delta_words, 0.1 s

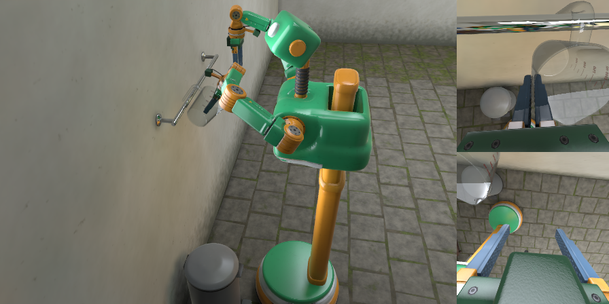R 6 664 1456, 0 100 0, 23 0 97, 80. L -129 757 1273, -56 80 21, 23 -10 97, 4. Camera 1770, -3 61 79, 100 6 0

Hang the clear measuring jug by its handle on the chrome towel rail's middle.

R left 2 down 1 away 1 L left 5 down 10 near 1 tipnear 2 tipright 1 open 36
